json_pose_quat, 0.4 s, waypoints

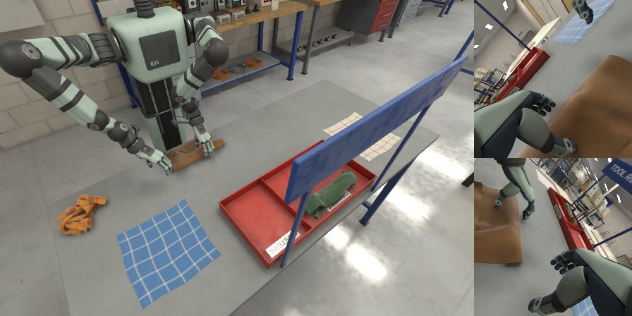R 403 -199 81, -2 2 -100, 75 67 0, 66, tips 13 0 104, 18 78 105, 3 78 105, -11 79 103. L 363 4 25, -1 -6 -100, -100 -4 1, 66, tips 13 0 104, 18 -78 105, 3 -79 105, -11 -79 102. Base. Camera 1086 -309 770, -57 40 -72, 58 82 -1
{"right": {"position": [0.403, -0.199, 0.081], "rotation": [0.016, -0.409, -0.913, -0.007], "gripper": 0.066, "thumb": [0.013, 0.000, 0.104], "index": [0.018, 0.078, 0.105], "middle": [0.003, 0.078, 0.105], "ring": [-0.011, 0.079, 0.103]}, "left": {"position": [0.363, 0.004, 0.025], "rotation": [0.023, 0.721, -0.692, 0.019], "gripper": 0.066, "thumb": [0.013, 0.000, 0.104], "index": [0.018, -0.078, 0.105], "middle": [0.003, -0.079, 0.105], "ring": [-0.011, -0.079, 0.102]}, "base": [0.000, 0.000, 0.000]}

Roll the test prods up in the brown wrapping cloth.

{"right": {"position": [0.404, -0.201, 0.081], "rotation": [0.015, -0.397, -0.918, -0.002]}, "left": {"position": [0.363, 0.004, 0.021], "gripper": 0.065, "thumb": [0.013, -0.001, 0.105], "ring": [-0.011, -0.080, 0.102]}}
